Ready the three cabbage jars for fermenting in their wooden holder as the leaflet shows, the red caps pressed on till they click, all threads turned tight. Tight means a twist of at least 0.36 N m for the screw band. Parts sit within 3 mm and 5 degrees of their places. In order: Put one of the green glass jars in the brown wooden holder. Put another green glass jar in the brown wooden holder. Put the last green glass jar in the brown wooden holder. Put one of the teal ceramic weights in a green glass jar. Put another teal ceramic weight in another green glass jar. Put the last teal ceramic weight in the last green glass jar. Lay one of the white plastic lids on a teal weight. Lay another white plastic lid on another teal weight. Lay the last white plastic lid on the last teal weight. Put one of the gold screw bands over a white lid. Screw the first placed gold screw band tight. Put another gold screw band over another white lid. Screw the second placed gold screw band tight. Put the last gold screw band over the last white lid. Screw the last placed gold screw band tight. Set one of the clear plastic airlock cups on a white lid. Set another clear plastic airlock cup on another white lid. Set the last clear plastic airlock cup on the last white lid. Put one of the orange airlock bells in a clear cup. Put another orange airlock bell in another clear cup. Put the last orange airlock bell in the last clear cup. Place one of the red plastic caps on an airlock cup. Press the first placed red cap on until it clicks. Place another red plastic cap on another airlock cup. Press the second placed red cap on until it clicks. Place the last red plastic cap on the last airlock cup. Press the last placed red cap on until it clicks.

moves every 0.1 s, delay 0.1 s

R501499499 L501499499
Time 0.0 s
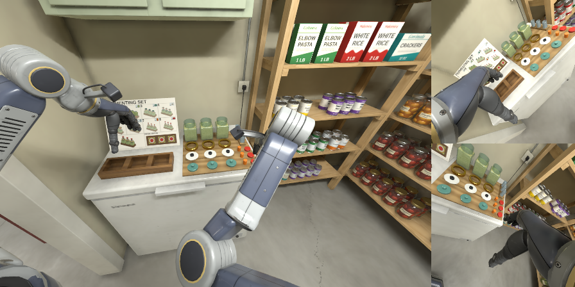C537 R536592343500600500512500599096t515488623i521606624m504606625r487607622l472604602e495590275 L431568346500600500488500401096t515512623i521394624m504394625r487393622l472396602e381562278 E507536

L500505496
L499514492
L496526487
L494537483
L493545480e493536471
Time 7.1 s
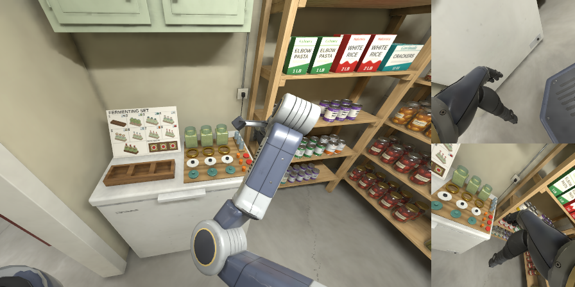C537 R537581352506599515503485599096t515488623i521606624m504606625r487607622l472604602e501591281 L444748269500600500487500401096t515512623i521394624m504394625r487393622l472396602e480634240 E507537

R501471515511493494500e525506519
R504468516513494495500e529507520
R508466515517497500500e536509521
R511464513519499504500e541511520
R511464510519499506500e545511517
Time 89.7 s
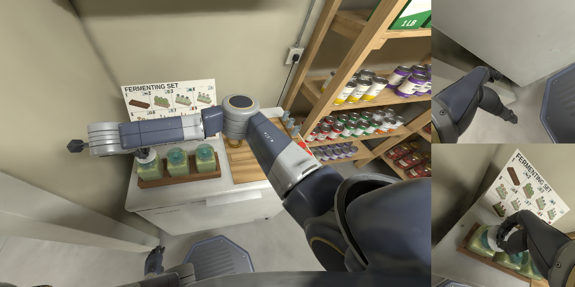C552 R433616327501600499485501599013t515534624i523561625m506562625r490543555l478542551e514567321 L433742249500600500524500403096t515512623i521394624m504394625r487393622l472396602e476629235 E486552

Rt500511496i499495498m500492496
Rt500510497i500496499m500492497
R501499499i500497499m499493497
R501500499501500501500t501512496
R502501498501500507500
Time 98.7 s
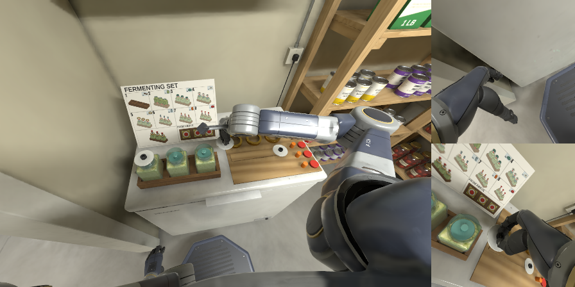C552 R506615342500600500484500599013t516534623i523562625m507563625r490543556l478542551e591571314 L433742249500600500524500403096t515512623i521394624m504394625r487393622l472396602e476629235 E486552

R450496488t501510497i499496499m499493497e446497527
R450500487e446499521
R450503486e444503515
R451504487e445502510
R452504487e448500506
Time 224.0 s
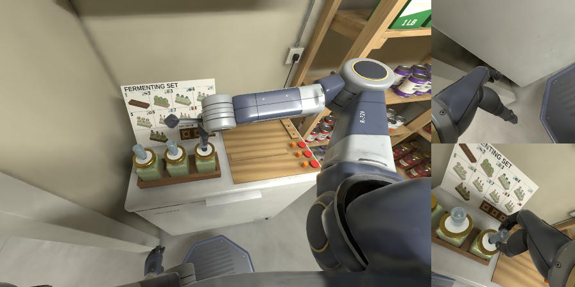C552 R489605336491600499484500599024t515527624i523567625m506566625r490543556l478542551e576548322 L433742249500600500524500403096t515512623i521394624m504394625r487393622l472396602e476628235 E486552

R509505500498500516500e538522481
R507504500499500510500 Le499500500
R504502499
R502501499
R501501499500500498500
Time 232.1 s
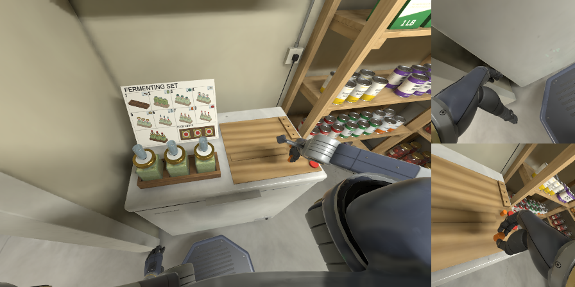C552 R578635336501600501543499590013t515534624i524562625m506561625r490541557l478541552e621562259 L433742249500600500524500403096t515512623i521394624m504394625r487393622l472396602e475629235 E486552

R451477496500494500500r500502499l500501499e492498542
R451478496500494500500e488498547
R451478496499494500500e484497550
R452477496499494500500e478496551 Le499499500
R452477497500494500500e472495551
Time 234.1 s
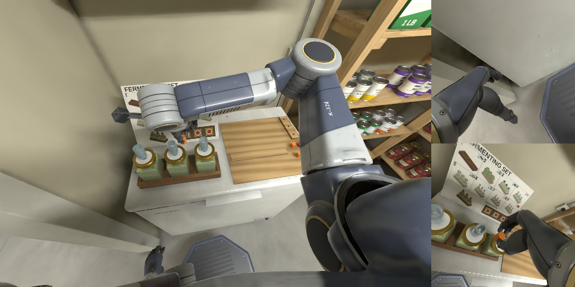C552 R469596329500600500500500600013t515534624i524562625m506561625r490543556l478542551e543540326 L433742249500600500524500403096t515512623i521394624m504394625r487393622l472396602e476629235 E486552

R448500496500494501500e456505492
R448500496500494501500e458506490
R450501496501494501500e459506487
R458501496501495501500e466505487
R470500497500497501500
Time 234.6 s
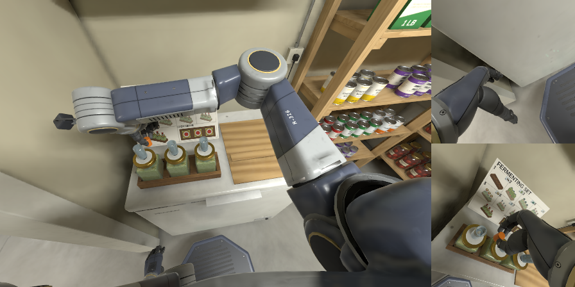C552 R440596328501600500488500599013t515534624i524562625m506561625r490543556l478542551e519543321 L433742249500600500524500403096t515512623i521394624m504394625r487393622l472396602e476629235 E486552

R484500499500498501500
R495500500
hold
hold
hold
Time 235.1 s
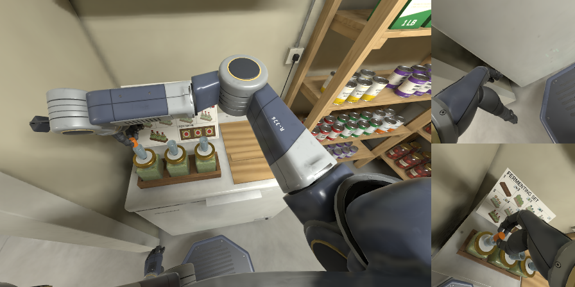C552 R431597327500600500485500599013t515534624i524562625m506561625r490543556l478542551e512544318 L433742249500600500524500403096t515512623i521394624m504394625r487393622l472396602e476629235 E486552

hold
hold
R502499499
hold
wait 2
R503505498
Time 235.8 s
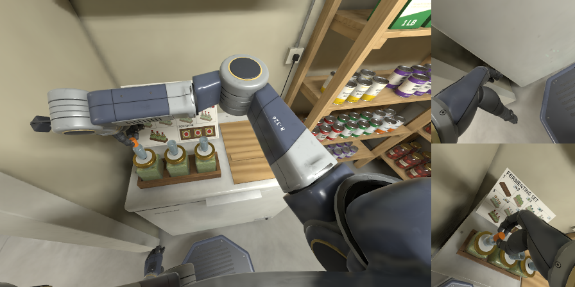C552 R431597327500600500485500599013t515534624i524562625m506561625r490543556l478542551e512544319 L433742249500600500524500403096t515512623i521394624m504394625r487393622l472396602e476629235 E486552

R504511498
R503514498
R501513498
R501508499
hold
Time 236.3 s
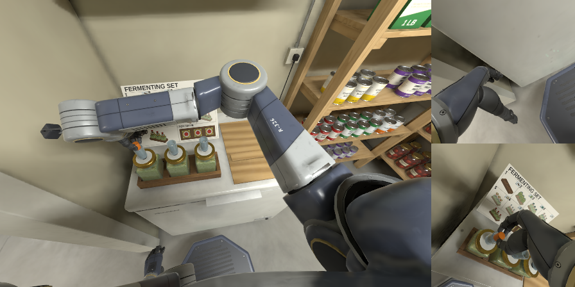C552 R432602327500600500485500599013t515534624i524562625m506561625r490543556l478542551e512547320 L433742249500600500524500403096t515512623i521394624m504394625r487393622l472396602e476628235 E486552

hold
hold
Rt501505499i499497499m500498499
Rt500501500i500499500m500499500
Rt500499500i500502500m500502500
Rt500498500i500503500m500503500
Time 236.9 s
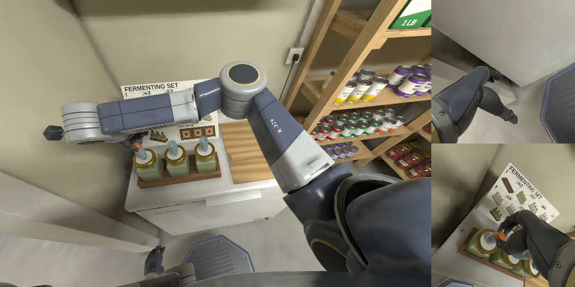C552 R432603327500600500485500599015t515532624i524563625m506561625r490543556l478542551e513548320 L433742249500600500524500403096t515512623i521394624m504394625r487393622l472396602e476629235 E486552

Rt500496500i500504500m500504500
Rt500495500i500504500m500505500r500499502l500499501
Rt500495500m500505500r500496503l501497503
Rr500499505l500499504
Rr500499504l500499503
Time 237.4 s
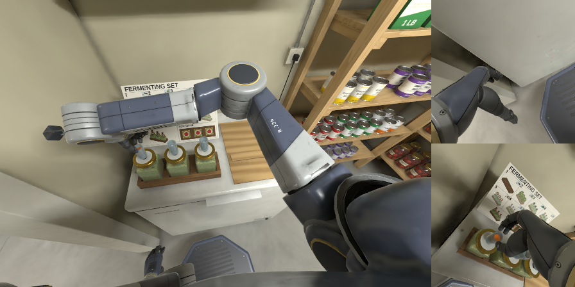C552 R432603327500600500485500599026t515527624i524568625m506568625r490540558l478540553e513548320 L433742249500600500524500403096t515512623i521394624m504394625r487393622l472396602e476629235 E486552

Rr500501505l501499505
R504495499t500496500i500503500m500503500
R510488500r500500503l501500504
R523487503500502500500r500500502e519489507
R540492506500505500500e533490512
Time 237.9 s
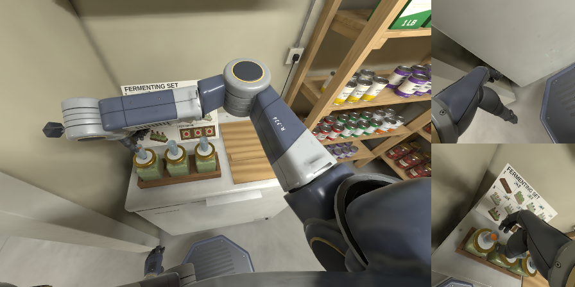C552 R435600327500600500485500599033t515523624i524571625m506571625r490541564l479539559e514547320 L433742249500600500524500403096t515512623i521394624m504394625r487393622l472396602e477629235 E486552

R552497507500506500500r500499501e542493514
R557499507500506500500r500499501e546494512
R557499507499506500500e548495509
R556499507499507500500e549497506
R555500507500507499500e548496502
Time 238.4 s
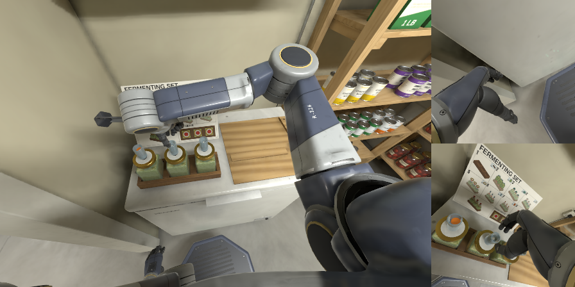C552 R463599331499600500497500600034t515522624i524571625m506572625r490540566l479539560e537542326 L433742249500600500524500403096t515512623i521394624m504394625r487393622l472396602e476629235 E486552

R555500507500506499500e550497498
R555499507500506500500e553500495
R555499507500506500500e553499490
R555502507500506499500e552500486
R554506507499506499500e551503482
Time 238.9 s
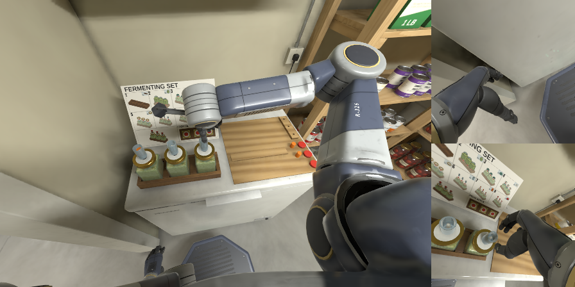C552 R494599336499600501509499600034t515522624i524571625m506572625r490540566l479539560e565541324 L433742249500600500524500403096t515512623i521394624m504394625r487393622l472396602e476628235 E486552

R552511507499507499500e550514482
R551517507500507499500e547518479
R550520507501506500500e545516473
R550521506500506500500e543513468
R550522506500506500500e540511464
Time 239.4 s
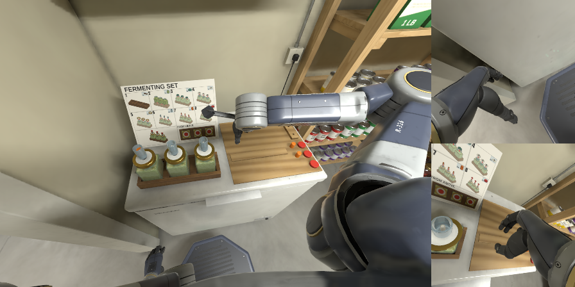C552 R522607340500600500521500598034t515522624i524571625m506572625r490540566l479539560e593548312 L433742249500600500524500403096t515512623i521394624m504394625r487393622l472396602e476629235 E486552

R550523506500506499500e537510462
R549522506500507499500e532509462
R548522506500507500500e526509462
R549522507501506500500e523509460
R549522507501506500500e520508461
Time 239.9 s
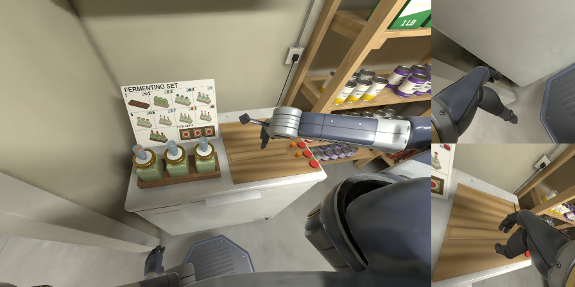C552 R550620344500600500532501595034t515522624i524571625m506572625r490540566l479539560e611553291 L433742249500600500524500403096t515512623i521394624m504394625r487393622l472396602e476629235 E486552

R549522506500506500500e514509465
R549522506500507499500e512508469
R549522506501507499500e508508473
R549522506501506500500e506507475
R549522506500506500500e506509477
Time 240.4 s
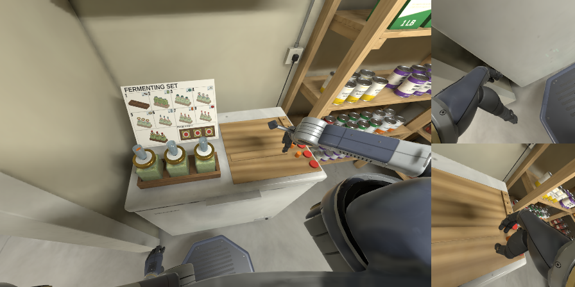C552 R577633348500600500543500590034t515522624i524571625m506572625r490540566l479539560e619558273 L433742249500600500524500403096t515512623i521394624m504394625r487393622l472396602e475628235 E486552

R548521506500506500500e503509483
R541518505501505500500e501507489
R529512503501504499500
R516506501500503499500
R506502500
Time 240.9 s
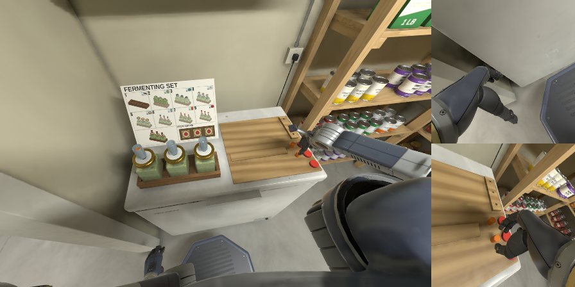C552 R599643351500600500551500586034t515522624i524571625m506572625r490540566l479539560e621561264 L433742249500600500524500403096t515512623i521394624m504394625r487393622l472396602e476628235 E486552

hold
hold
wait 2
R498498499
R497498499
hold
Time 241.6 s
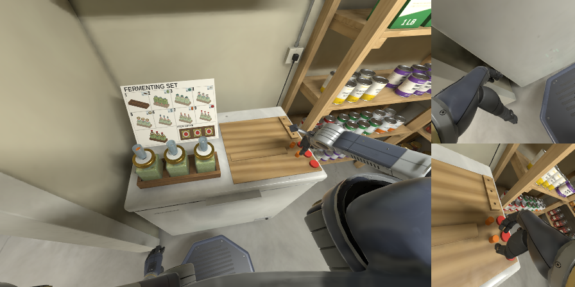C552 R599643352500600500552500585034t515522624i524571625m506572625r490540566l479539560e621562264 L433742249500600500524500403096t515512623i521394624m504394625r487393622l472396602e476629235 E486552

hold
hold
R500507498
R500514498
R499516499
R499514499
